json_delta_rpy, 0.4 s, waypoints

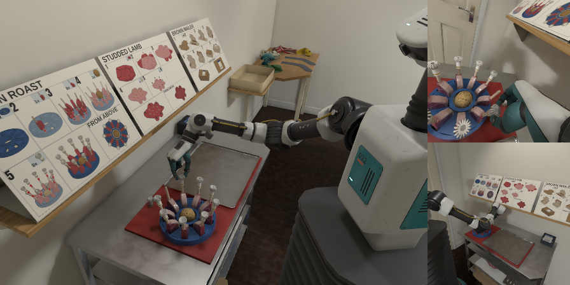R 478 -430 165, -5 23 -97, 87 49 7, 12, tips 15 28 125, 15 64 126, 6 45 63, -10 42 56, -22 41 51. Base. Camera 468 443 884, -11 -83 -54, -99 11 3

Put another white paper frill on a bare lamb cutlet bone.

{"arm": {"position": {"x": 0.2, "y": 2.0, "z": -4.0}, "grip": 0.00, "thumb": {"thumb_x": 0.5, "thumb_y": 2.5, "thumb_z": -0.5}, "index": {"index_x": 0.5, "index_y": -3.0, "index_z": -0.5}, "middle": {"middle_x": 0.0, "middle_y": 0.2, "middle_z": 0.1}, "ring": {"ring_x": -0.1, "ring_y": 0.0, "ring_z": -0.5}, "little": {"little_x": 0.6, "little_y": -0.4, "little_z": -0.3}}, "base": {"forward": -0.1, "left": 0.1, "turn_left": 0.0}}
